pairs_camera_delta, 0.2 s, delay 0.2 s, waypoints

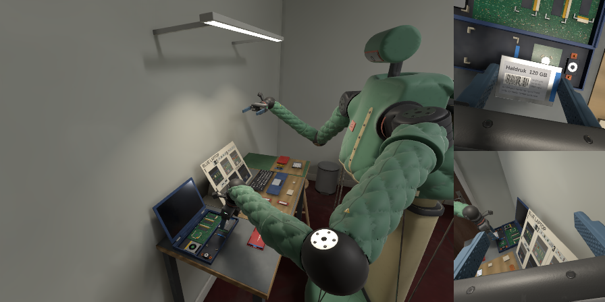R 159 -261 1380, -72 43 -55, -68 -26 68, 110. L -2 335 981, -21 83 51, 47 -37 80, 77. Base. Camera 771, -6 -92 -38

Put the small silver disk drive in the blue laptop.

R: position x=+0 y=+0 z=+1 rotation rx=+0.0 ry=+0.0 rz=+0.0 | L: position x=-37 y=+23 z=-24 rotation rx=+0.2 ry=+1.9 rz=+1.3 grip=-9 | base forward=+0 left=+0 turn_left=+0.0
